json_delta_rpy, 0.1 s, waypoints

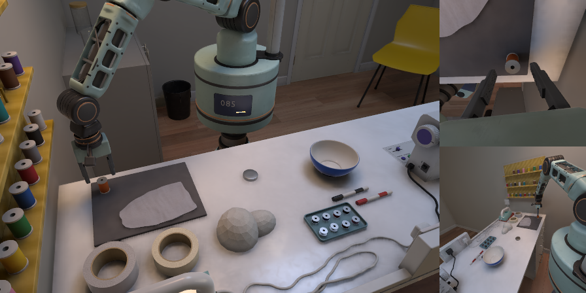R 584 -350 67, 0 0 -100, 58 -81 0, 60. Camera 1198 60 684, -79 -8 -61, -11 99 0

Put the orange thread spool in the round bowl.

{"arm": {"position": {"x": 0.2, "y": -2.0, "z": -34.0}, "grip": 0.62}}
